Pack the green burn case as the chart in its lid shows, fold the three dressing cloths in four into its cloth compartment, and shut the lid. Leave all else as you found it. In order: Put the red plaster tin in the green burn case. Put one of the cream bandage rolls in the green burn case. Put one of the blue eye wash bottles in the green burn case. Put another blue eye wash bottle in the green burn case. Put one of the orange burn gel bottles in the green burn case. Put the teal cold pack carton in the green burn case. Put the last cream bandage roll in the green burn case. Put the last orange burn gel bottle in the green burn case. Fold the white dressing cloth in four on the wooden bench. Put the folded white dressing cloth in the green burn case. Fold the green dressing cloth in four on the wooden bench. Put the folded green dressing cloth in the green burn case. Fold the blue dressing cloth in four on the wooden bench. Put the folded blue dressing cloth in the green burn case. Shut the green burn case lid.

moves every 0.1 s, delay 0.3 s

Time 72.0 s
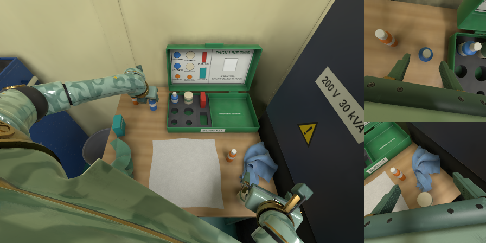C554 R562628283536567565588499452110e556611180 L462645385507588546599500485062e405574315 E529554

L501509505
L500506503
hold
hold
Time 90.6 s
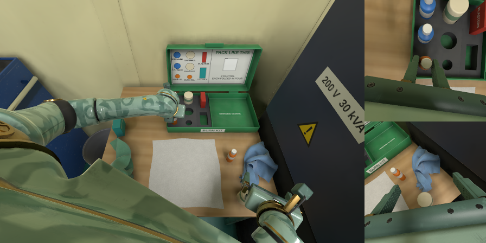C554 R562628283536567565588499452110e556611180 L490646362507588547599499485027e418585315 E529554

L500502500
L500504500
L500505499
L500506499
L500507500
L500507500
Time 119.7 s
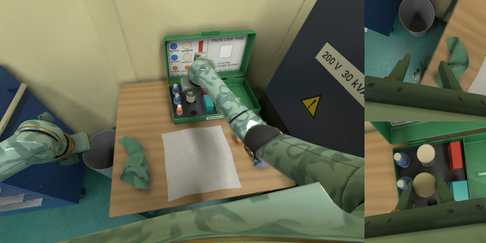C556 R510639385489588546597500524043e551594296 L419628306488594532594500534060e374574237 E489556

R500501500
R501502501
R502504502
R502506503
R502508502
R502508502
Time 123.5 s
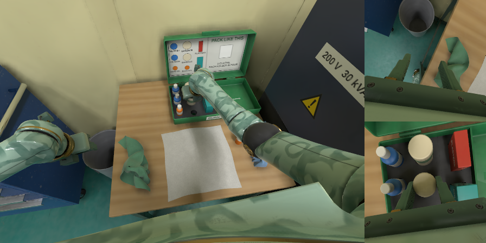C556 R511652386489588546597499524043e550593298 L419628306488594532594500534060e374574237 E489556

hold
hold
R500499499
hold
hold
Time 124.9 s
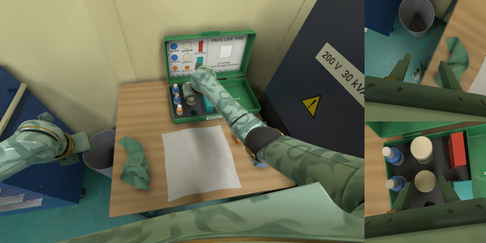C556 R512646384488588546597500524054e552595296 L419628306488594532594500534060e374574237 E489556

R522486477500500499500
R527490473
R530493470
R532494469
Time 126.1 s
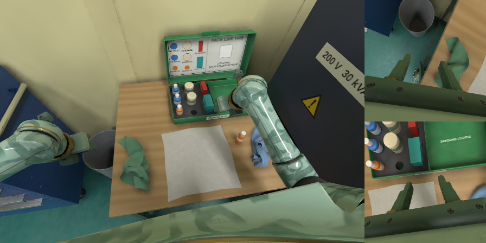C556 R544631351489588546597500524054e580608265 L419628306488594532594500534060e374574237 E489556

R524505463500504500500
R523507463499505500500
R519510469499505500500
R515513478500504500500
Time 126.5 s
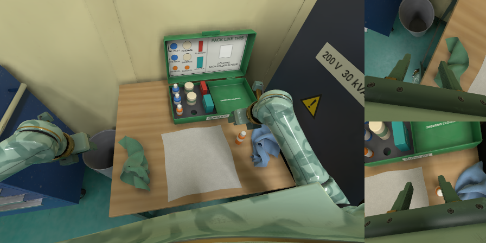C556 R554631338490588547598500520054e587608254 L419628306488594532594500534060e374574237 E489556

R510516488
R506516496499501499500
R502513501499501499500
R500510503
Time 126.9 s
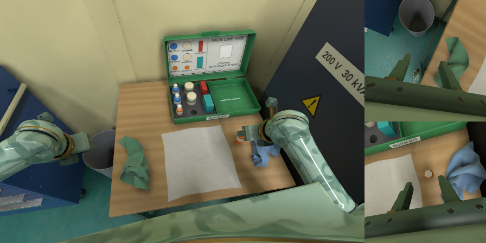C556 R561636326493588547599500515054e594605237 L419628306488594532594500534060e374574237 E489556

hold
hold
hold
R500500500
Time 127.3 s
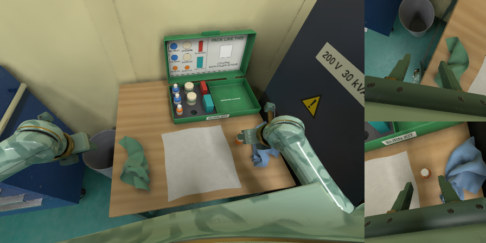C556 R562640327494588546599499514054e594605237 L419628306488594532594500534060e374574237 E489556

hold
R500502501
R500504502
R499508505
R499511507
R499515508500500501500
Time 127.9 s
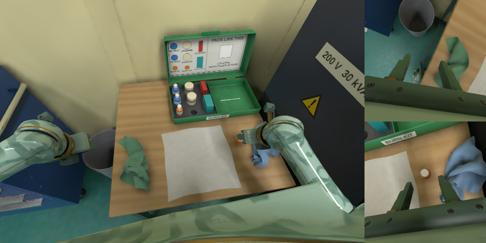C556 R562641327494588546599499514054e593605237 L419628306488594532594500534060e374574237 E489556

R499517509
R499516509
R499513508
R499509505
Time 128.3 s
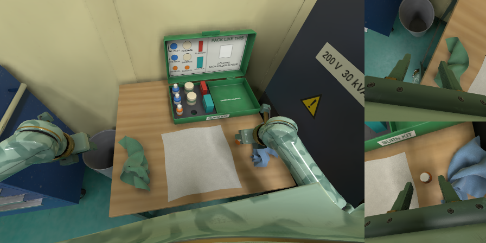C556 R561647330493588546599500514054e593606239 L419628306488594532594500534060e374574237 E489556

R500506503
hold
hold
hold
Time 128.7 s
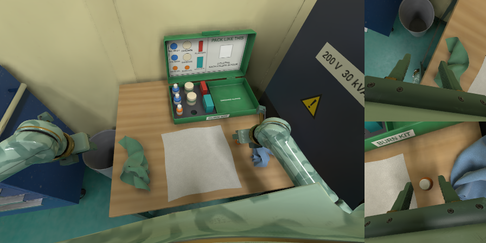C556 R561652333493588546599500514054e591607241 L419628306488594532594500534060e374574237 E489556

hold
R500500500501500500495
hold
R500500499500500500495
hold
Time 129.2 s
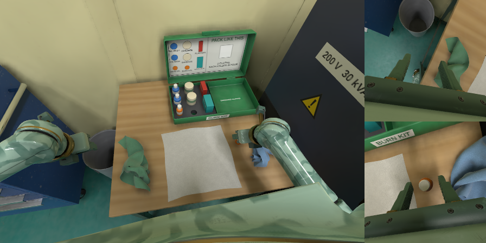C556 R561652334493588546599500514053e591607241 L419628306488594532594500534060e374574237 E489556

R500499500500500500495
hold
R500500500500500500495
R500500500
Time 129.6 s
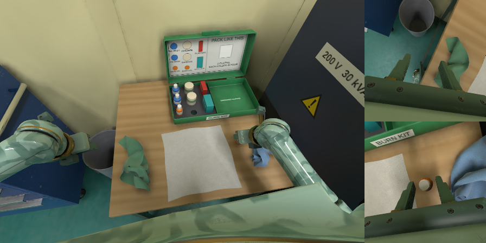C556 R561652333493588547599500514038e591607241 L419628306488594532594500534060e374574237 E489556

R500500500500500500495
hold
R500500499500500500495
hold
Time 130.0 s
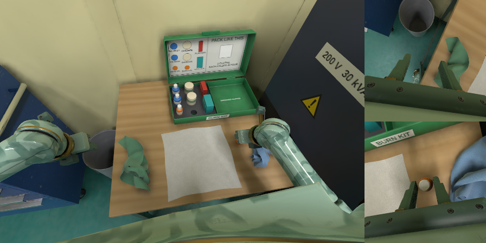C556 R561652334494588547599500514028e591607241 L419628306488594532594500534060e374574237 E489556

R500499500
hold
R500500500500500500495
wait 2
R500496500
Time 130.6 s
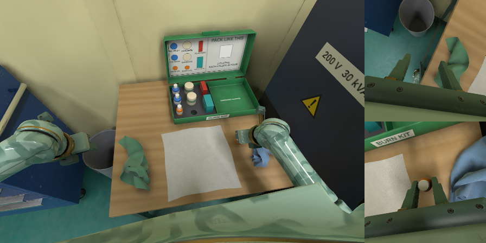C556 R561652334494588547599500514027e591607241 L419628306488594532594500534060e374574237 E489556

R500493500
R500487500
R500483500
R499478500
R497476501
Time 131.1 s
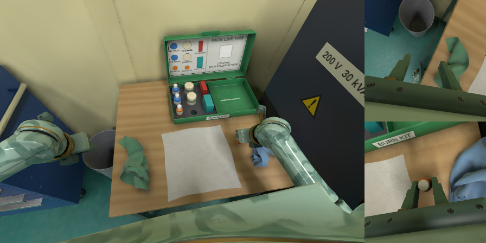C556 R561650333493588547599500514027e591607241 L419628306488594532594500534060e374574237 E489556

R491477505
R484480509
R475483513
R468486515
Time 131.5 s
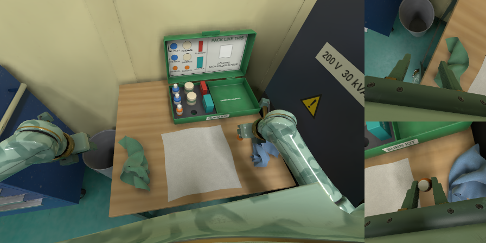C556 R560641334494588547599500514027e591607243 L419628306488594532594500534060e374574237 E489556

R464488518
R464490520500499500500
R464493522500498500500
R464496523501497500500
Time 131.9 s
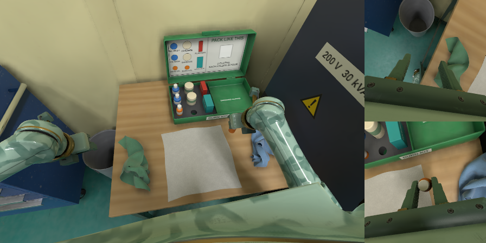C556 R549635339494588546599500514027e584610251 L419628306488594532594500534060e374574237 E489556

R464498524501496501500
R465500526500495501500
R467501526500495500500
R469503525500496500500
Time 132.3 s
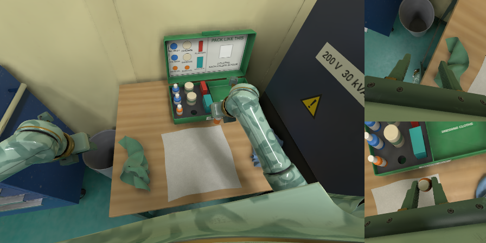C556 R534633349492588546599500517027e572611263 L419628306488594532594500534060e374574237 E489556

R473505524501497501500
R478507522501498501500
R484509518
R489509514500499500500
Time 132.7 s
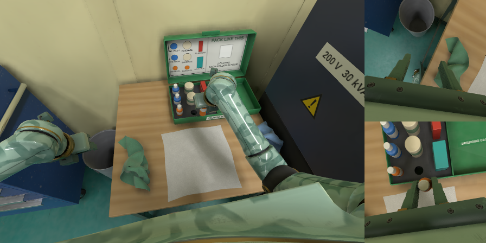C556 R521634360490589545597500522027e562608275 L419628306488594532594500534060e374574237 E489556

R494507510
R497504507
hold
hold
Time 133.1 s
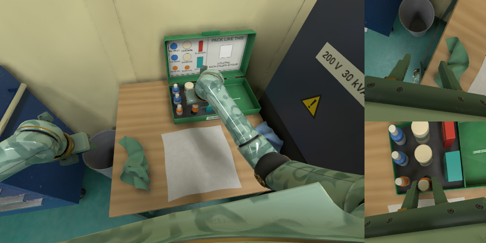C556 R514638367489588545597500524027e558604282 L419628306488594532594500534060e374574237 E489556

hold
hold
R500501500
R500502500
R500503500
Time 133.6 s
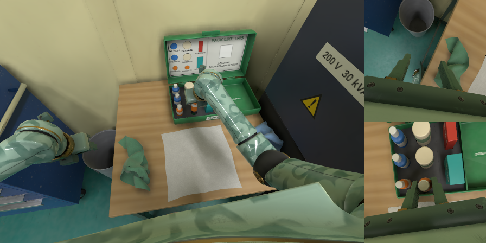C556 R514639368489588545597500524027e557604283 L419628306488594532594500534060e374574237 E489556

R500505500
R500506500
R501507500
R501507500
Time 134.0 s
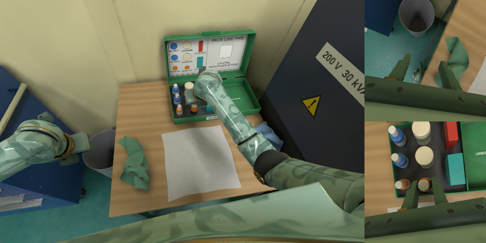C556 R514640369489588545597500524027e557604283 L419628306488594532594500534060e374574237 E489556

R500506500
R500506500
R500506500
R500505500
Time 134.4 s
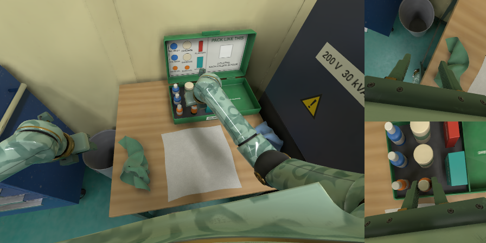C556 R514643369489588545597500524027e557604283 L419628306488594532594500534060e374574237 E489556

R500504499
R500503499
R500502500
R500501500
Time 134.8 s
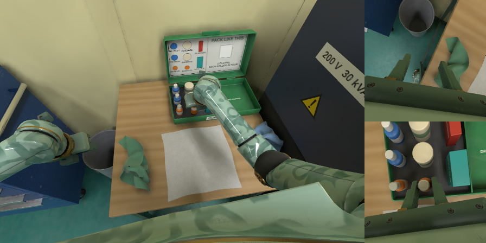C556 R514645369489588545597500524027e558604283 L419628306488594532594500534060e374574237 E489556

hold
hold
hold
hold
R500499499
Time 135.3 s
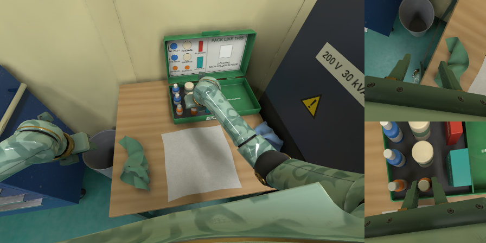C556 R514646369489588545597500524027e558604283 L419628306488594532594500534060e374574237 E489556

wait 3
R500500500
R500501500
R500503500
R500505499
R500507499
R500507500
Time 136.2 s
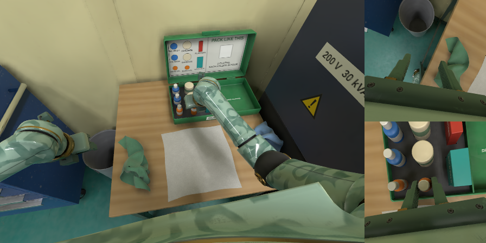C556 R514647369489588545597500524027e558604283 L419628306488594532594500534060e374574237 E489556

R500507500
R500506500
R500504500
R500502500
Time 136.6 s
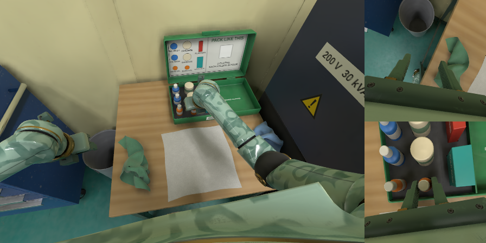C556 R514650369489588545597500524027e558604283 L419628306488594532594500534060e374574237 E489556

hold
hold
R500500499500500500511
hold
hold
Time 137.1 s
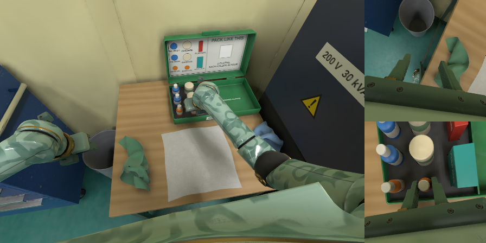C556 R514652369489588546597500524027e558604283 L419628306488594532594500534060e374574237 E489556

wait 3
R501498500 L502500499500502500500
R501497499 L505501498500504500497
R501495498 L510502496499507500500
R501494498 L514502495499510501500
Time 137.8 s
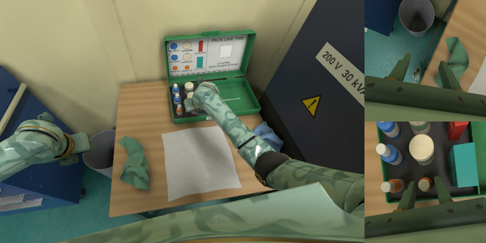C556 R514652369489588545597500524038e558604283 L419628306488594532594500534060e374574237 E489556

R501492498 L517502494499513501500
R501491497e504500500 L519503493498515500497
R501490497 L520504493498516500500
R501490497 L520503493498516501500
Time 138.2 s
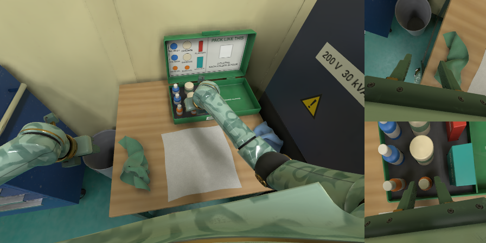C556 R514650368489588546597500524038e558604282 L422629304491594532597501525057e375575237 E489556

R501491497 L520503492499516501500
R501491497 L520503492499516500496
R501490497 L520504492498516500500
R501490497 L521504492498516501500
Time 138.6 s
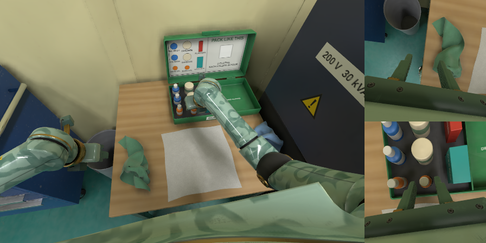C556 R514646367489588546597500524038e559604282 L430630301497595531600502503054e376577238 E489556

R501491497 L521504493498515501500
R502491496 L520503493498515500497
R502492495499499500500 L520504492498516500500
R503494493 L520504491498516501500
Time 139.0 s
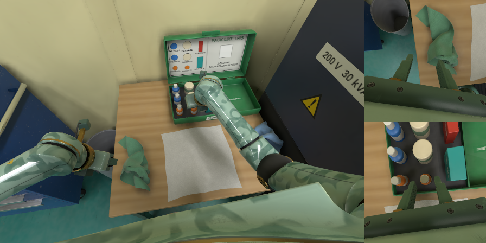C556 R514642366489588545597500524038e559605281 L440632298504596529597503477050e379580241 E489556

R504495491499498500500 L520504491498516501500
R506496490499498500500 L520503492499516500497
R506497490498498499500 L520503492499516500500
R505497490498498499500 L520503492498515501500
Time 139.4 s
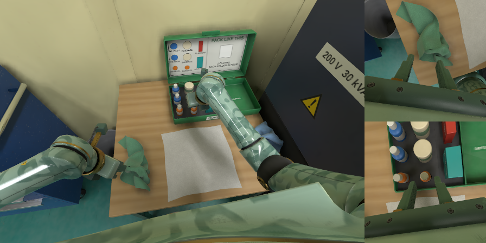C556 R515639364488589545597500525038e560605280 L447634295509596525591503458047e381582243 E489556

R505497489498497499500 L519504492498515501500
R506497489 L519504492498516501497
R505497489499497500500 L520503491498516500500
R505498489498497500500 L520503491498516500500
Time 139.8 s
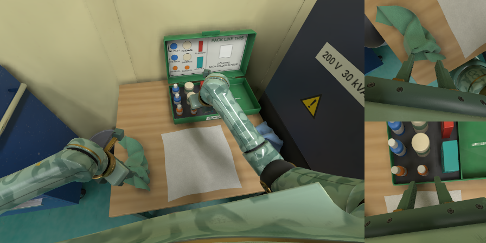C556 R518637359487590542596500529038e562607277 L457635291513597520577503436044e386585247 E489556

R505497490498497499500 L521504492499516500500
R506497490498498499500 L522506492499515501497
R506497489498498499500 L524509491499515501500
R506497489498498500500 L527513489499516500500
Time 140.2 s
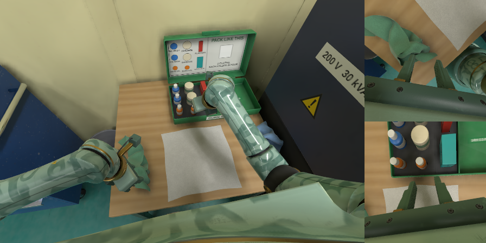C556 R520636355486591540595500533038e564608274 L465637288517598514560501420041e390588251 E489556

R505497490499497500500 L531517488499516500500
R505497490499497499500 L533519488499516500500
R505497490498498499500 L531519489500514500500
R504498492 L526516490500512500497
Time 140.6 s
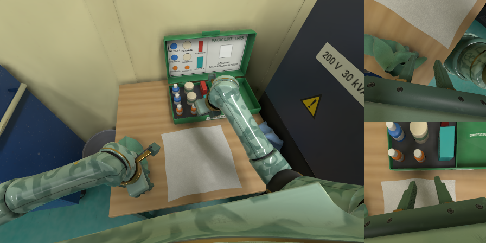C556 R522635351486592537594501535038e565609272 L474641285519598509543501410038e396591254 E489556

R502498494499499500500 L520512492500509500497
R502499496 L513507495500505499500
L506503498500502499500
R500500499
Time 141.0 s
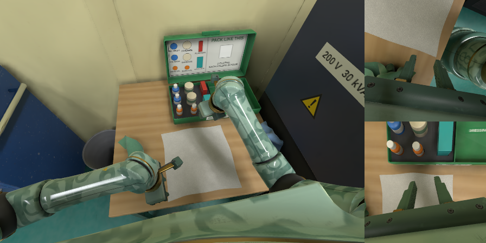C556 R524634347485592535593500538038e566609270 L486648280520598505523500403035e406597256 E489556

L500500500
hold
hold
hold
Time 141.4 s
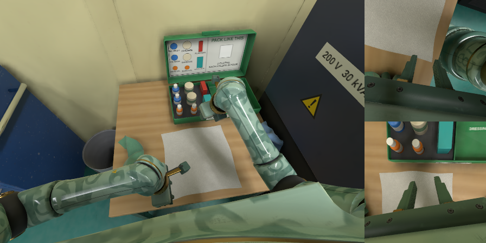C556 R524634346485593535592501538038e567609270 L490650279520598504518500402035e409598257 E489556

R501500499500499500500
R503503494499495499500
R507509485498490497500e507502489
R513515474497483495500e509505479
R518520463496476494500e513506470
R522522455495470493500e516505464
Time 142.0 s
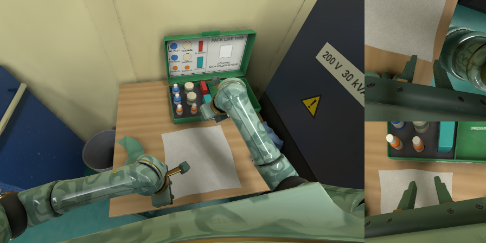C556 R525635344484593533590500543038e568610269 L490651279521598504518500402035e409598257 E489556

R525522449495465493500e517503459
R527521443496462493500e519500455
R527517441496461494500e520497454
R526513443496461495500e518494456
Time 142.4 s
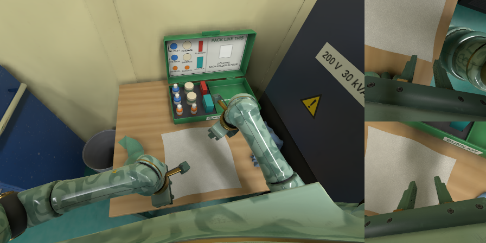C556 R534644326483596520563496577038e575612253 L490651279521598504518500402035e409598257 E489556

R525509447496463497500e517491460
R522506453496467498500e515490465
R518503461497473499500e512491472
R512501473498480499500e508493481
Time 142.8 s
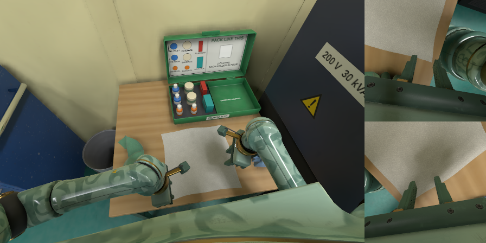C556 R544650305482598507520496598038e581611239 L490651279521598504518500402035e409598257 E489556

R507500484499488499500e505495489
hold
hold
hold
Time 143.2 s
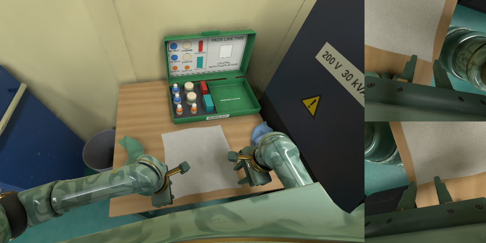C556 R550650291483599498484499599038e586607227 L490651279521598504518500402035e409598257 E489556

hold
R500502500 L500502500500500501500
R500505500500500499500 L500505500500500503500
R500509501500500497500 L501509500500501505500
R500513502501500495500 L502513501499501506500
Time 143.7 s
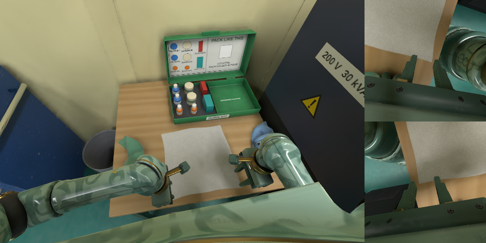C556 R551651290483599497482500598038e587606225 L490651279520598504518500402035e409598257 E489556

R500517502501500494500 L501516502499500507500
R501518502501500494500 L501518501499500508500
R501517502501500494500 L501517501499500507500
R501514501501500495500 L501513501499500505500
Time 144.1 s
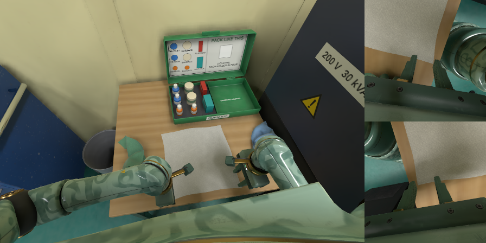C556 R551655290488599498482500598038e586607226 L490655279513599502518500402035e412599258 E489556

R500510500e496502499 L500510500499500503500
R499507500 L500507499500500502500
R500505500 L500505500
R500504500 L501504500
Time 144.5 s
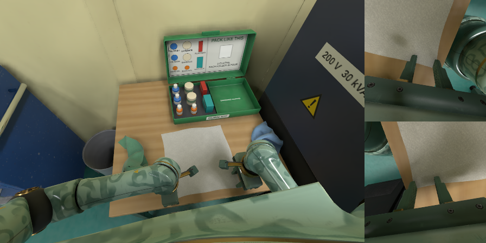C556 R551662291496600499482501598038e584608227 L490662280504600501518500402035e418600259 E489556

R500503500 L500504500
R500502500 L500503500
R500502500
L500503500
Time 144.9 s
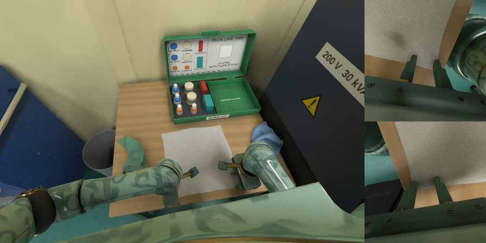C556 R551664291496600499482500598038e583608227 L491664280503600501518501402035e420601259 E489556

R500501500500500499497 L500503500500500500500
hold
R500501500500500500490
hold
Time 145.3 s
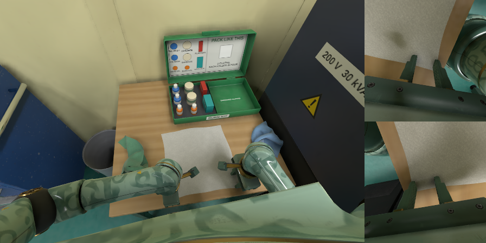C556 R551665291496600499482500598038e584608227 L491664280503600501517500402035e420601259 E489556

R500501499500500500510
hold
R500501500
hold
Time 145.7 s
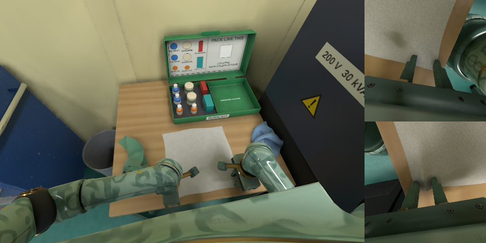C556 R551665291497600500482500598034e584608227 L491664280503600501517500402035e420601259 E489556

hold
R500501501499500501495 L500502501500500500496
R500502502499500501490 L499502502500500500490
R500502503 L499502503
R499502503500501500495 L499502503501500500496
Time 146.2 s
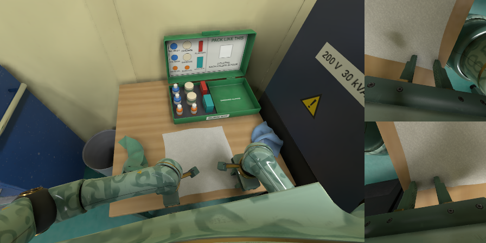C556 R551665291497600499482500598037e584608227 L491664280503600500517500402035e420601259 E489556

R499502503 L499502504
R499502503500500500495 L499502504500500500495
R500502503 L499502504
R500502503500500500495 L499502504500500500494
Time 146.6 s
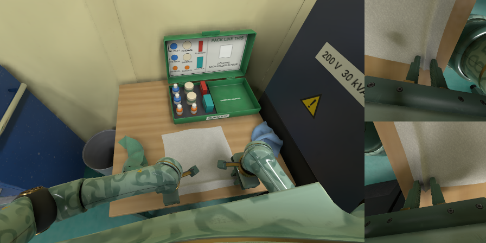C556 R551665293496600499482500598021e583608228 L491664281503600501517500402021e420601260 E489556

R500502503 L498502504
R499502503499500500497 L498502503501500500497
R499502503 L498502503
R499502503500500500495 L499502503500500500495
